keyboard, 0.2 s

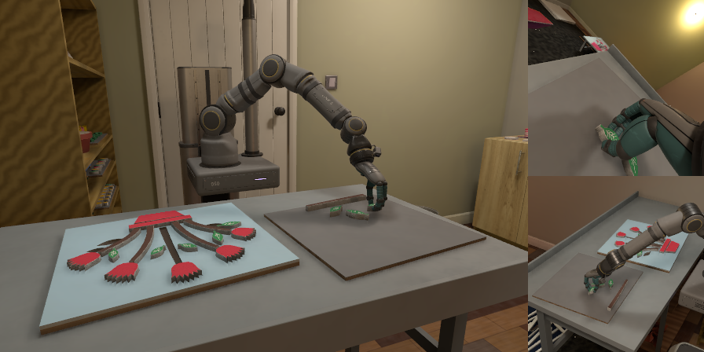R 291 294 839, 0 100 0, 27 0 -96, 15, tips 13 25 104, 18 52 105, 4 52 105. Base. Camera 329, 0 24 97, 100 2 0

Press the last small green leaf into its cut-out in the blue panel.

> a28 r22 s9 x3
